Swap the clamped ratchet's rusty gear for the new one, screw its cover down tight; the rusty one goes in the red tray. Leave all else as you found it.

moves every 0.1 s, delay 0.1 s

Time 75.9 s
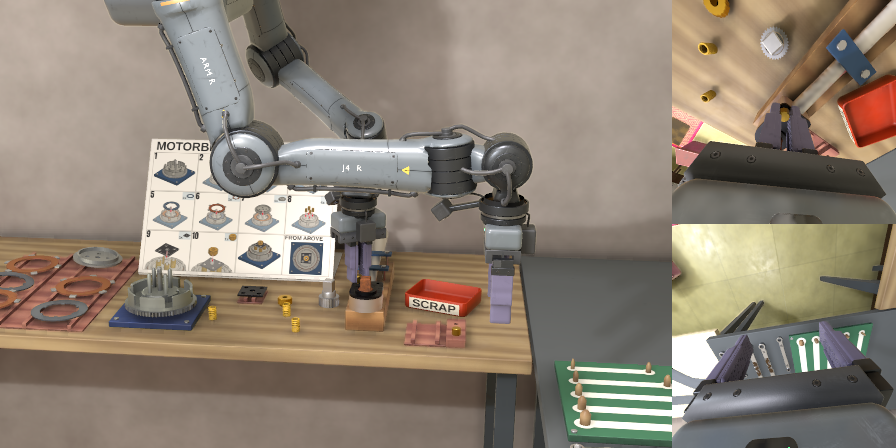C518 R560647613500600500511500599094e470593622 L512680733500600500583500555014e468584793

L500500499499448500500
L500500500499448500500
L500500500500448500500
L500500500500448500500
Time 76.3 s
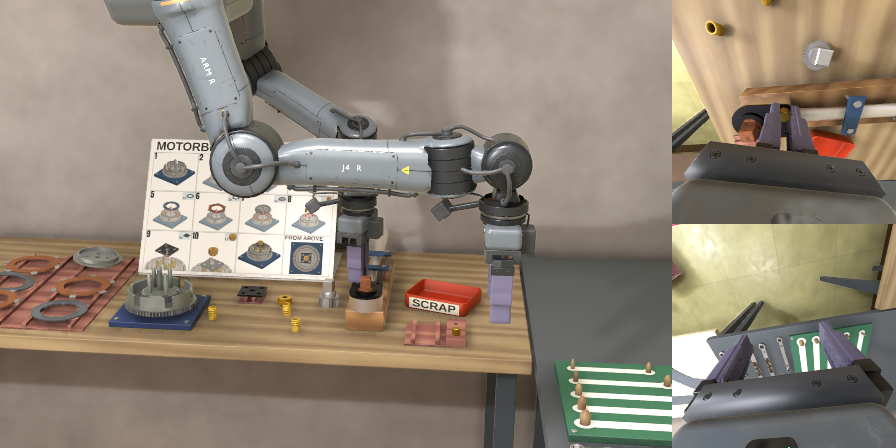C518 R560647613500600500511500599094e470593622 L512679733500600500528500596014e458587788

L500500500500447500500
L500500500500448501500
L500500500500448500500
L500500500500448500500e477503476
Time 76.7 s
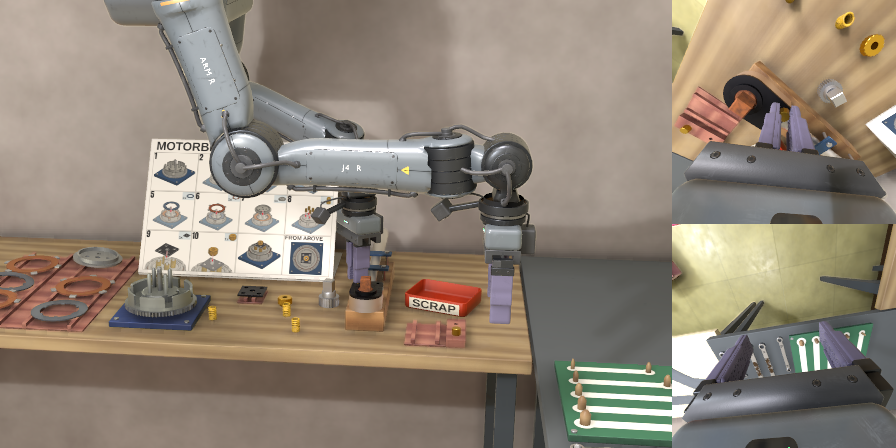C518 R560647612500600500511500599094e470593622 L512679733500600500449500586014e445591776

L500500501499448500500
L500500501500448500500
L500500501500448500500
L499500501500448500500e488500477
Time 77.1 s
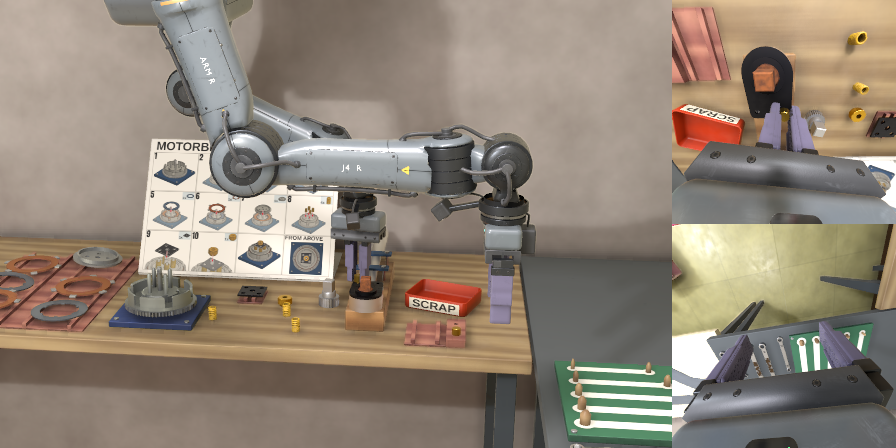C518 R560647612500600500511500599094e470593622 L513679733500600500403500522014e435592765

L499500501500448501500
L499500501500448501500
L499500501500448500500e494501479
L499500501500448500500
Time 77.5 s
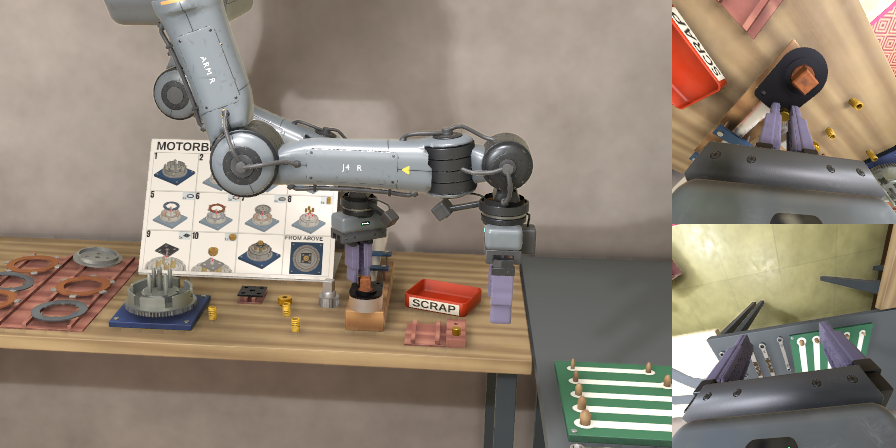C518 R560647612500600500511500599094e470593622 L513679733500600500417500444014e430592754

L499500501500448501500
L499500500500448501500e502499465
L499500500500460500500
L499500500500482500500
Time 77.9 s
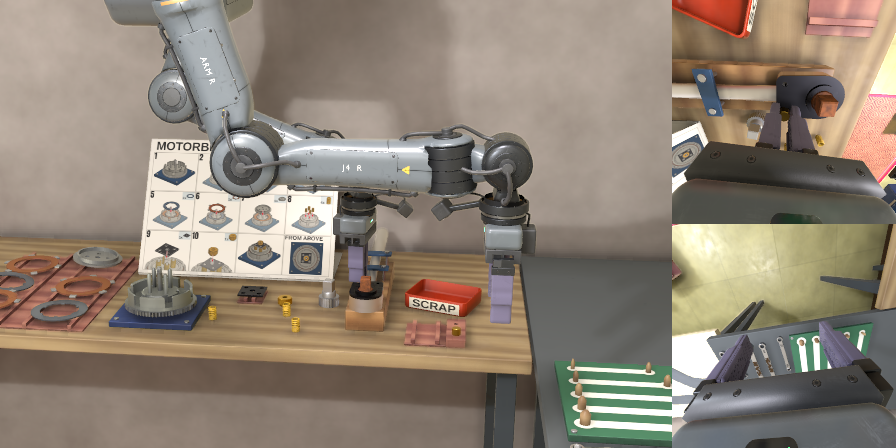C518 R561647612500600500511500599094e470593622 L513679733500600500486500401014e430592739

hold
hold
L499500500500501501500
hold
hold
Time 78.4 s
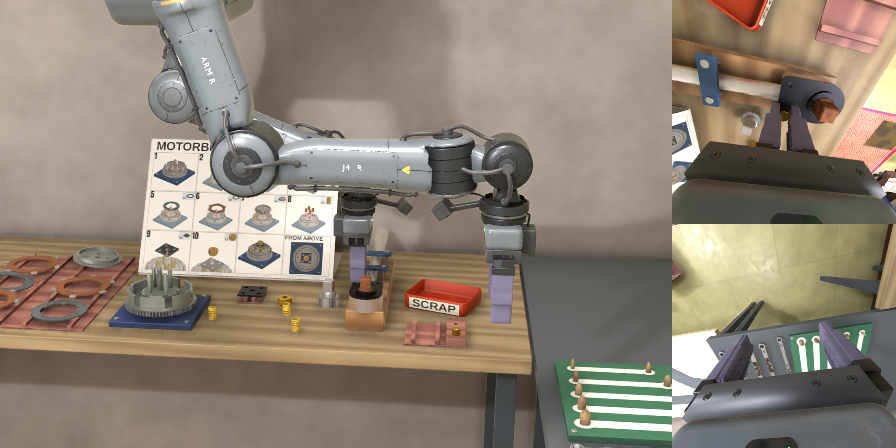C518 R560647613500600500511500599094e470593622 L513679733500600500490500400014e430592738

L499500500500501500510
hold
hold
hold
hold
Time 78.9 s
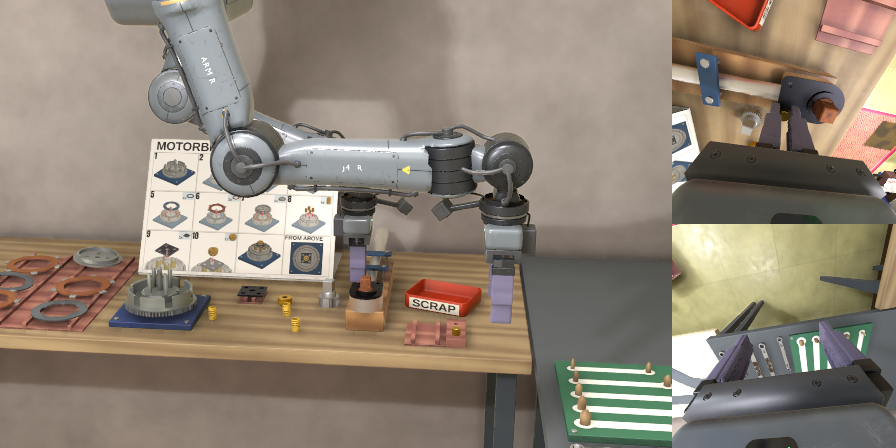C518 R560647613500600500511500599094e470593622 L513679733500600500490500400014e430592738

hold
L503499499500515500500
L502500500500538500500
L501500501500553500500
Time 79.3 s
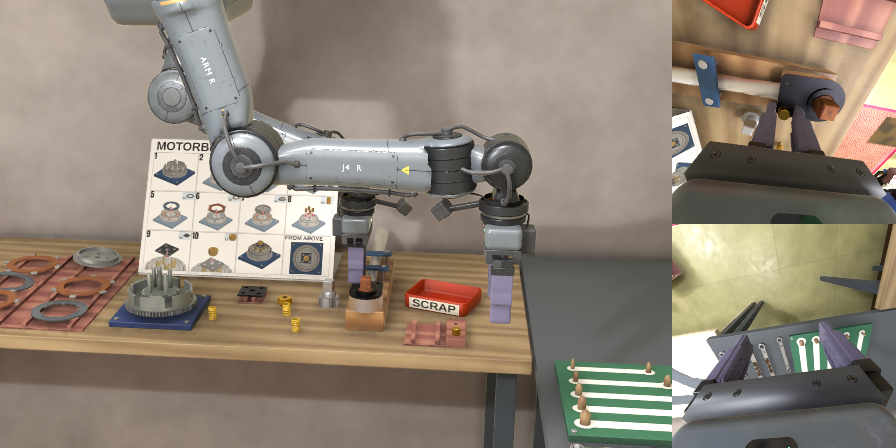C518 R560647612500600500511500599094e470593622 L513679733500600500473500404024e430592742

L500500500500558500500
L500500499499558500500e501500527
L500500500499557500500
L500500500499557500500
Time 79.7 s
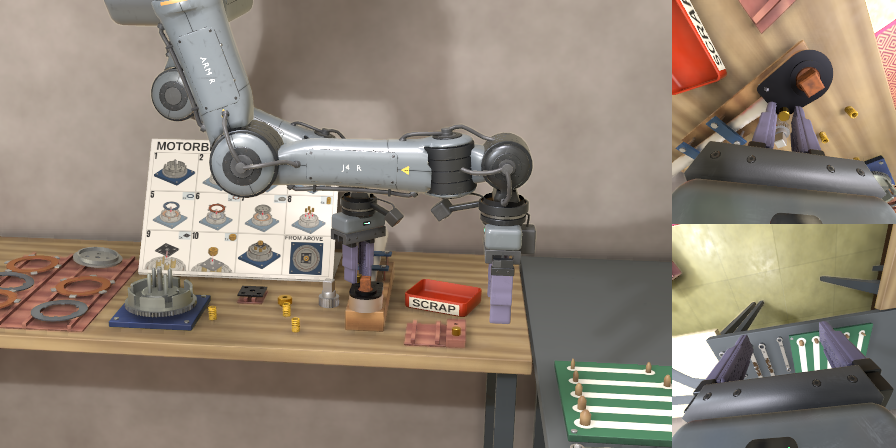C518 R560647613500600500511500599094e470593622 L513679733500600500413500451024e430592752

L501499499499558500500
L500500500499557500500
L500500500500557500500e516499526
L501500499500557500500
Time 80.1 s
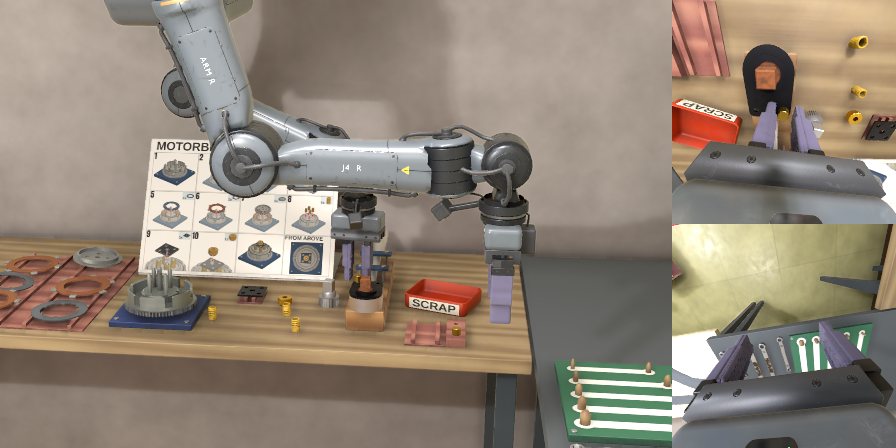C518 R560647613500600500511500599094e470593622 L512679733500600500407500537024e434592762

L501500500499557500500e523498527
L500500500499557500500
L500500500500557500500
L500500499500557501500
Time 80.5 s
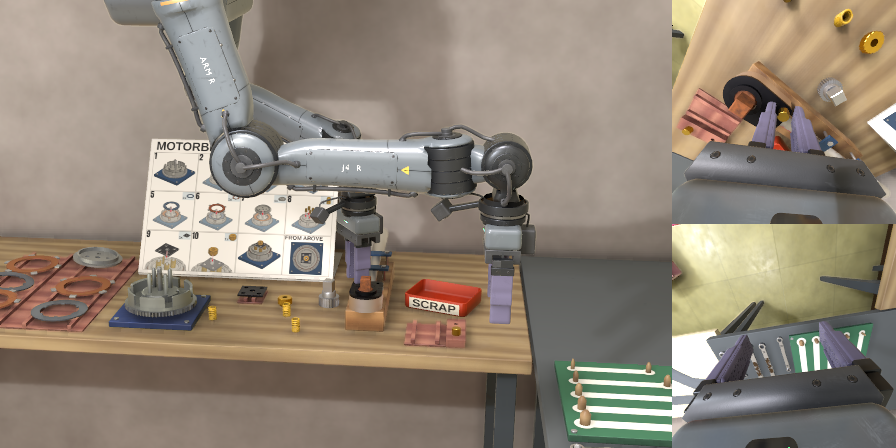C518 R560647613500600500511500599094e470593622 L512679733501600500482500598024e447590779

L500500499500558501500
L500500500499558500500
L500500501499557500500
L500500500500557500500
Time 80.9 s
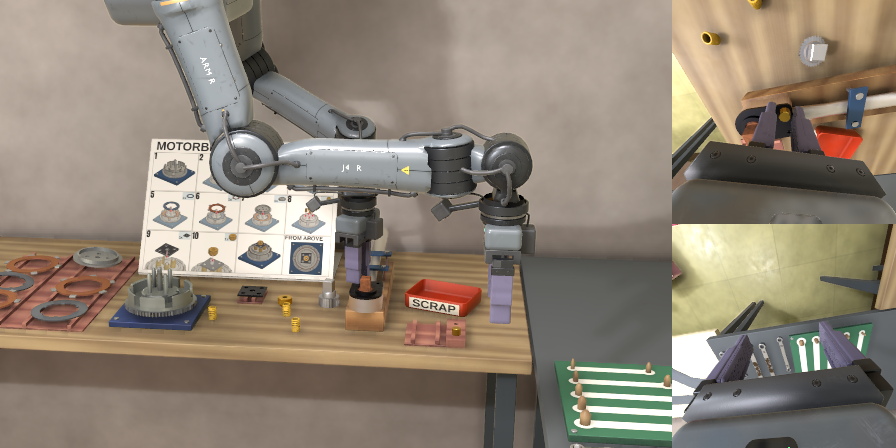C518 R560647613500600500511500599094e470593622 L512679733500600500557500582024e459587788

L500500499500557500500
L500500500500557500500
L500500500500558500500
L501500500500558500500
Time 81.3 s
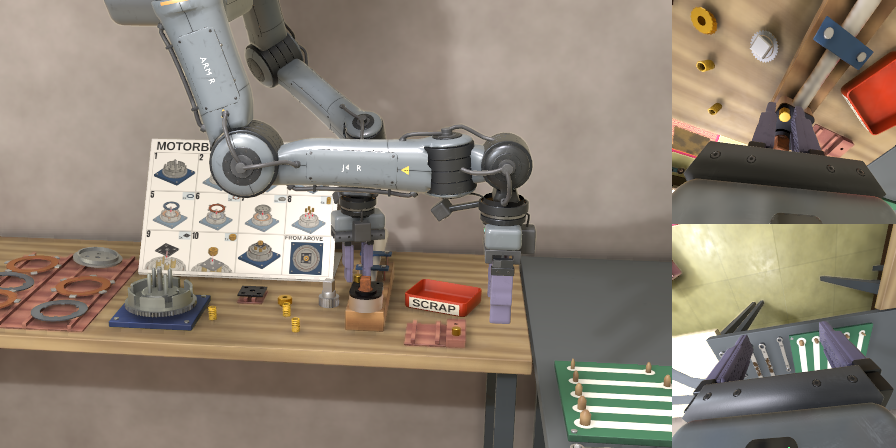C518 R560647613500600500511500599094e470593622 L512679733500600500600500507024e472581795

L501500500500557500500
L500500500500557500500
L499500499500558500500
L500499500500558500500
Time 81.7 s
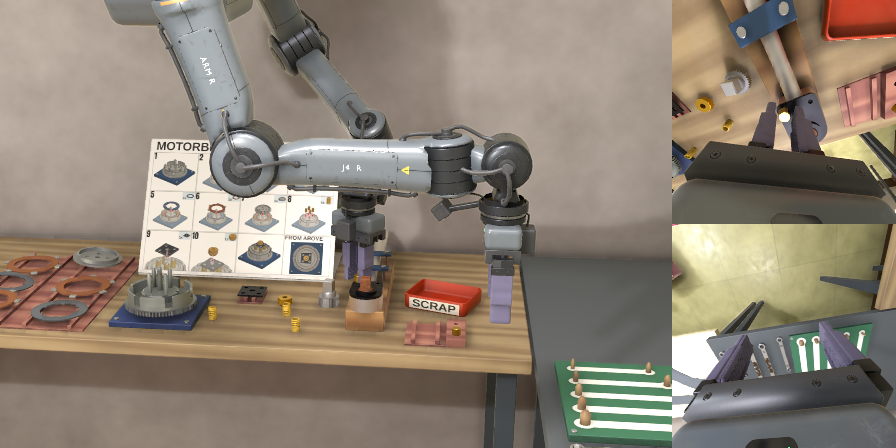C518 R560647613500600500511500599094e470593622 L512680733500600500559500420024e486575797

L500499500500557500500
L500500500500557500500
L500500499500558500500
L500500499500558500500
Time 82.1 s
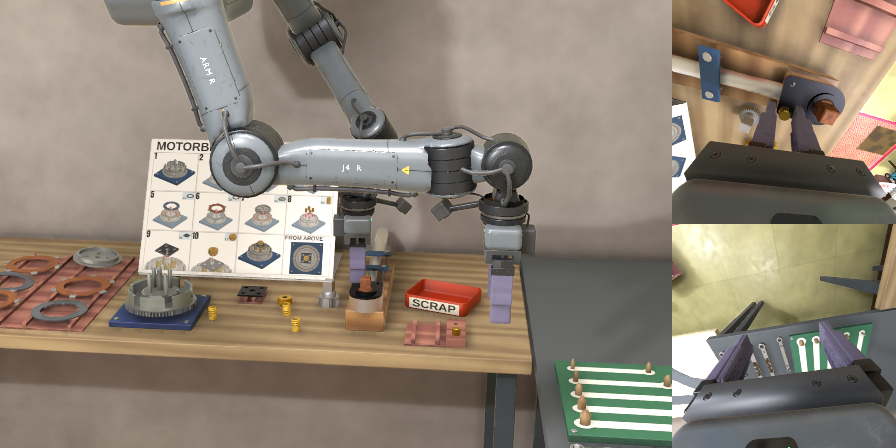C518 R560647613500600500511500599094e470593622 L512679733500600500486500401024e493572798

L500500500500558500500
L500500500500558500500
L500500500500558500500
L500500500500558500500
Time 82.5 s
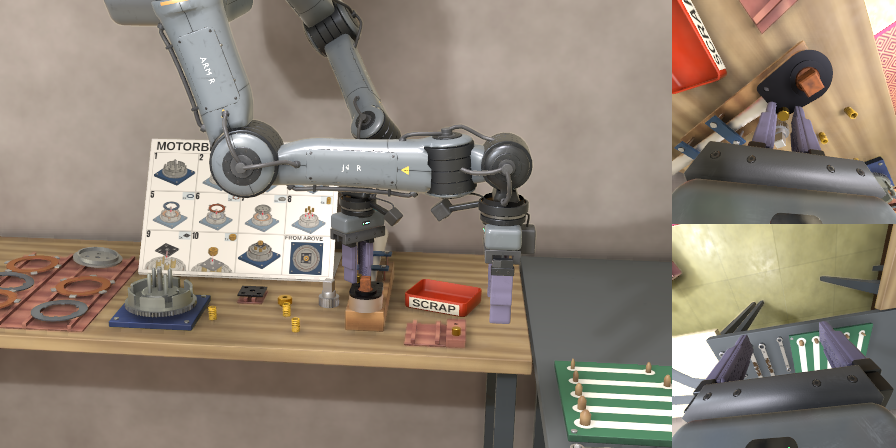C518 R560647613500600500511500599094e470593622 L512679733500600500413500450024e501567796

L500500500500558500500
L500500500500557500500
L500500499500557500500
L500500500500545500500
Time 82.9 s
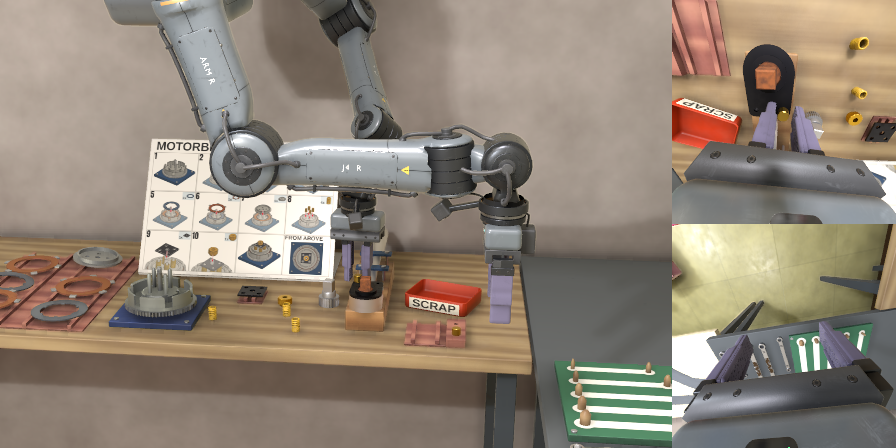C518 R560647613500600500511500599094e470593622 L512679733500600500411500546024e511561793

L500500500500521500500
hold
L500500500
hold
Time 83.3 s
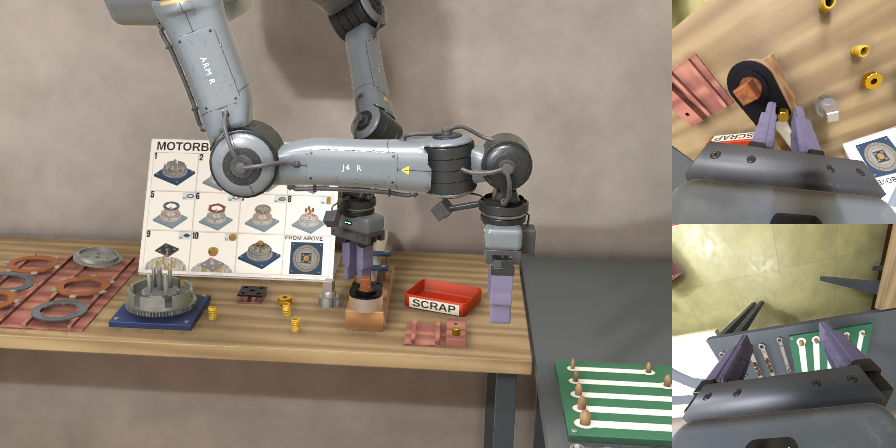C518 R560647613500600500511500599094e470593622 L512679733500600500429500570024e513560792

hold
L500500500500500500476
hold
hold
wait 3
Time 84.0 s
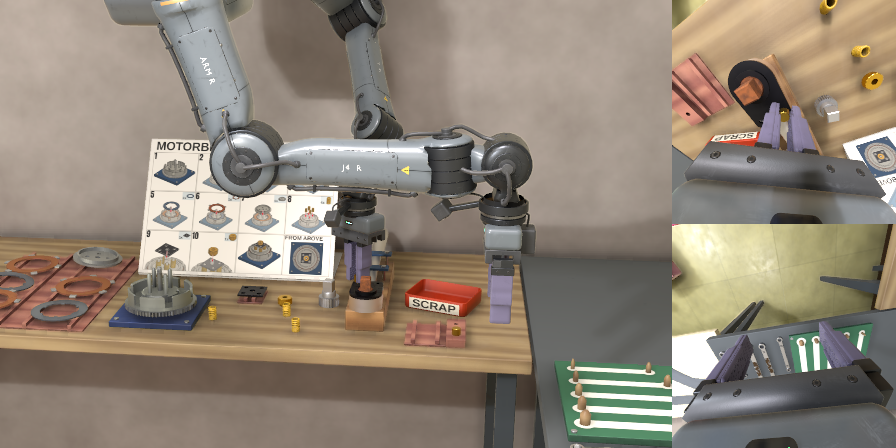C518 R560647613500600500511500599094e470593622 L513679733500600500429500570014e513560792

L499500501500496500500e502499499
L499500501500477501500e502499499
L499500500500457501500
L499500500500448500500
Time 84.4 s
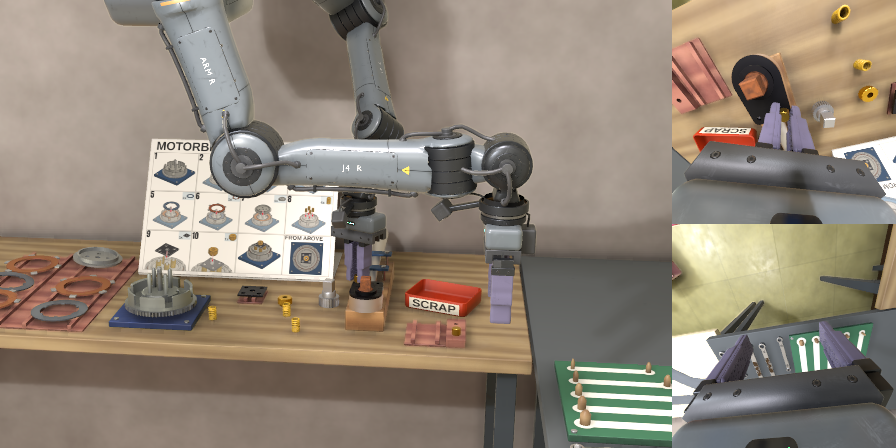C518 R560647613500600500511500599094e470593622 L513679733500600500409500541014e512561792

L499500500500447500500
L499500501500446501500
L499500501500446501500
L499500501500446500500
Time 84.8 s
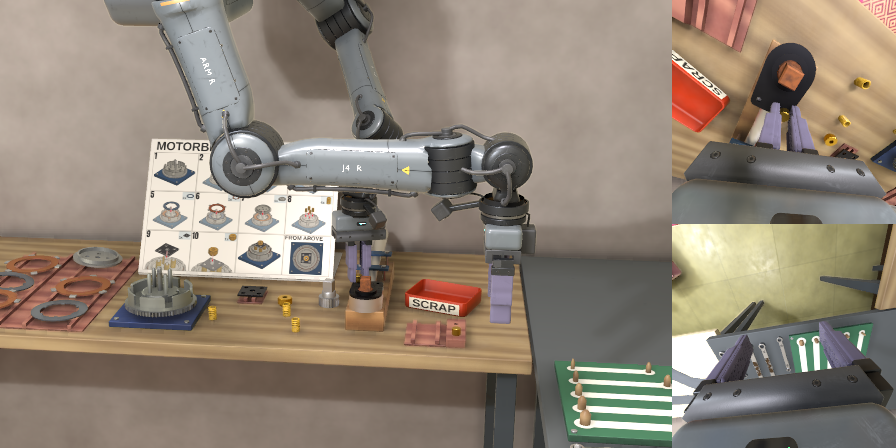C518 R560647612500600500511500599094e470593622 L513679733500600500404500470014e506564795

L499500500500447500500
L499500500500447501500
L499500500500446501500
L499500500500446501500
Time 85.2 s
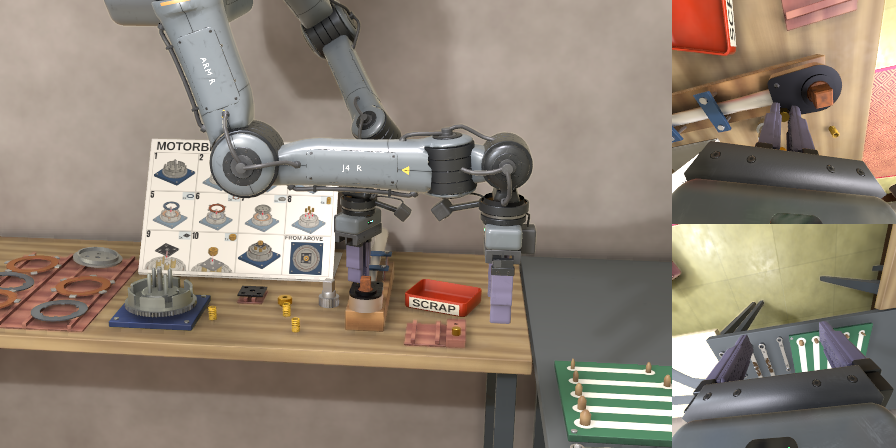C518 R560647613500600500511500599094e470593622 L513679733500600500457500410014e499568797

L499500500500446501500
L499500500500446500500
L499500500500446500500
L499500500500447501500
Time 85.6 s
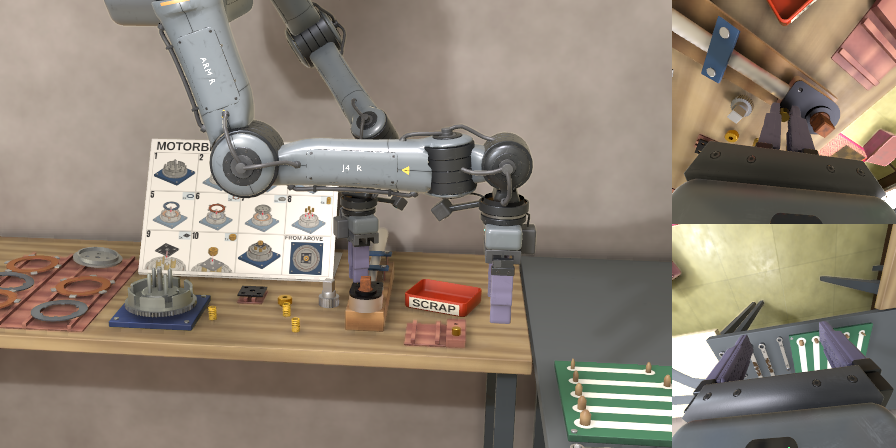C518 R560647613500600500511500599094e470593622 L513679733500600500538500408014e491573798

L499500500500447500500
L499500500500446500500
L499500499499446500500
L499500499499447500500
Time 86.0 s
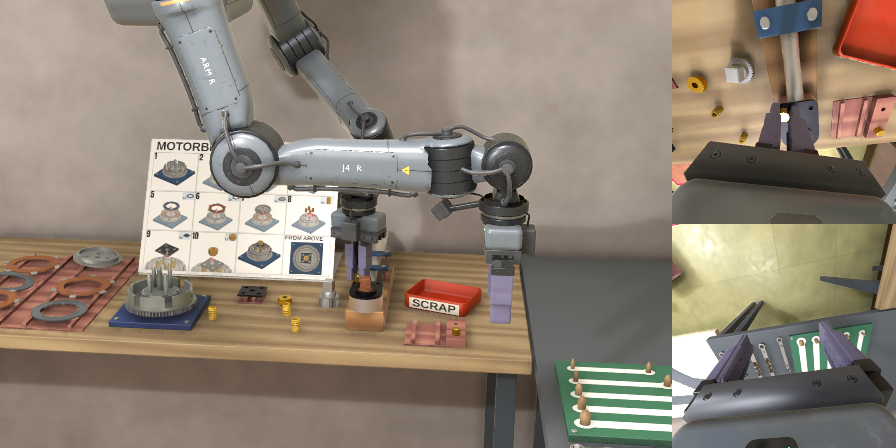C518 R560647613500600500511500599094e470593622 L513679733500600500597500476014e480578797

L499500499500447501500
L499500499500447501500
L500500499499446500500
L500500499500446500500e469512487
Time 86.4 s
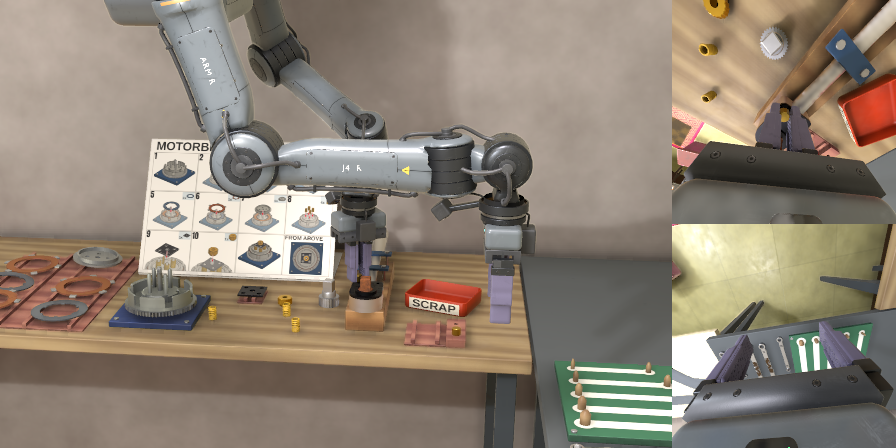C518 R560647613500600500511500599094e470593622 L512679733500600500583500555014e469583793

L500500499500447500500
L500500500499447500500
L500500500500446500500
L500500500500446500500
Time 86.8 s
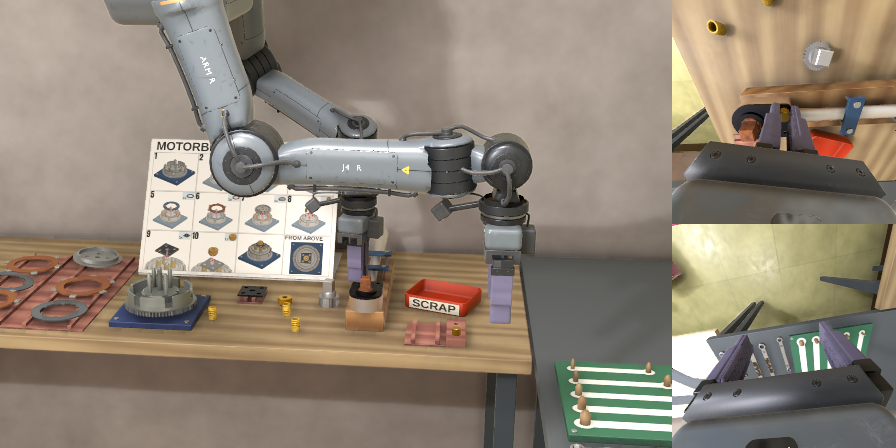C518 R560647613500600500511500599094e470593622 L512679733500600500526500597014e458587787

L500500500500447500500
L500500500500447500500
L500500500500447500500e473506473
L500500501500446501500
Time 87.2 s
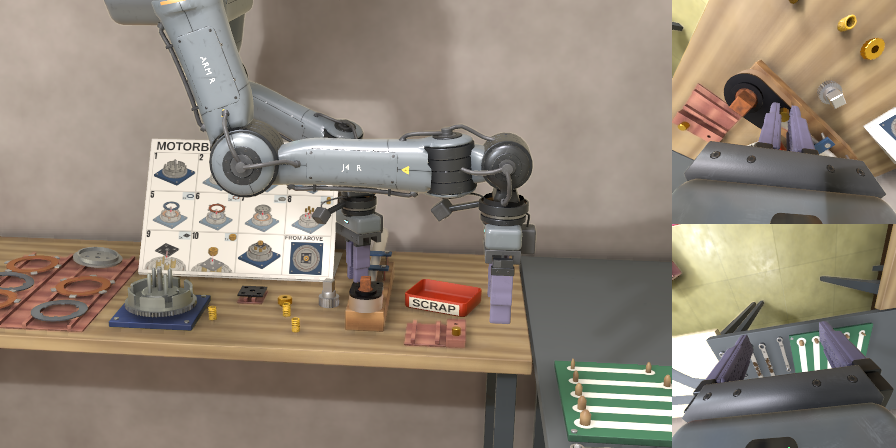C518 R560647612500600500511500599094e470593622 L512679733500600500438500578014e441592773

L500500501500446500500
L500500501500447500500e483500478
L500500501500447500500
L500500501500447500500
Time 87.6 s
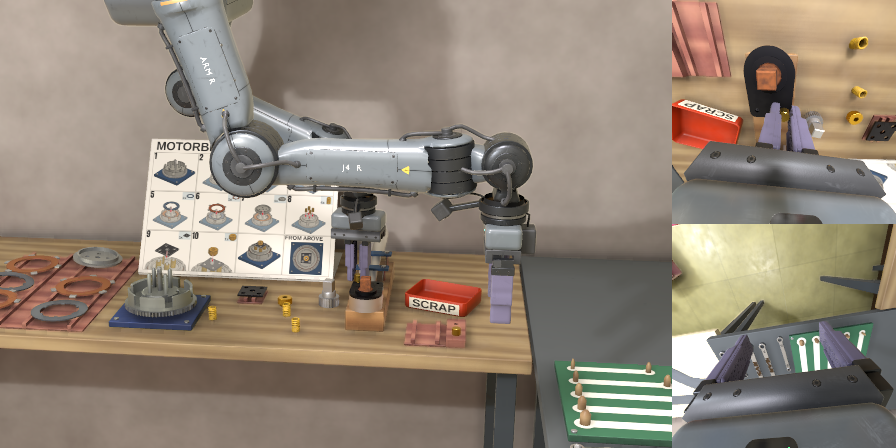C518 R560647612500600500511500599094e470593622 L513679733500600500400500507014e433592762

L499500501500446500500
L499500501500446500500e492500478
L499500501500447501500
L499499501500447500500
